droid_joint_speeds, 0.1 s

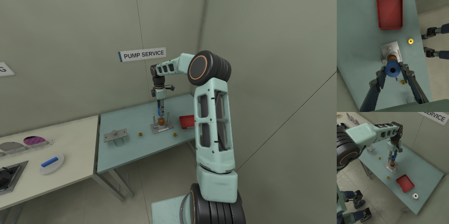R joints 15 43 35 77 -25 68 -79, 606 60 178, -1 -1 -100, -98 -19 1, 44. Torso joints 397. Base. Camera 3 119 691, 74 -14 -66, -19 -98 0

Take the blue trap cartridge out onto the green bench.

[-0.01, -0.17, 0.05, 0.04, 0.08, 0.13, 0.04, 0.72, 0.000, 0.000, 0.000, 0.00]
